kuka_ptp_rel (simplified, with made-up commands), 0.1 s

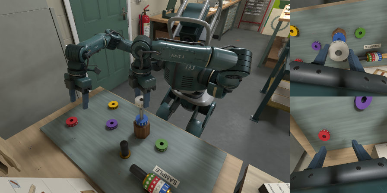R joints 121 21 -114 56 -65 85 -156, 617 -174 1011, 23 3 -97, -14 99 0, 70. L joints 133 14 -109 72 131 -96 37, 470 53 1061, 1 -1 -100, 27 96 0, 50. Torso joints 244. Base. Camera 820 386 1456, -59 -53 -62, -67 74 0

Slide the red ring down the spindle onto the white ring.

R: PTP_REL {A1 -1.63, A2 1.20, A3 -0.94, A4 -0.27, A5 -0.64, A6 -2.40, A7 -1.22}
L: PTP_REL {A1 0.03, A2 -0.07, A3 0.02, A4 -0.17, A5 0.03, A6 -0.11, A7 -0.06}
L: GRIP(45.3)
